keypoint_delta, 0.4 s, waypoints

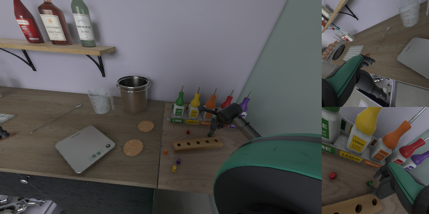R 301 431 441, 0 100 0, 41 0 91, 16, tips 15 25 124, 15 69 125, 6 43 74, -10 40 66, -21 39 60. L -473 320 215, 0 100 0, 58 0 -81, 96, tips 15 12 123, 21 -106 124, 4 -106 125, -13 -107 122, -28 -104 102. Base. Head -36 29. Camera 473, 3 56 83, 100 -6 0

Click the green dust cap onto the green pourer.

R500505500499499500499499500t500500500i500500500m500500500r500500500l500500500 L500500500500501500500500500 B500500500
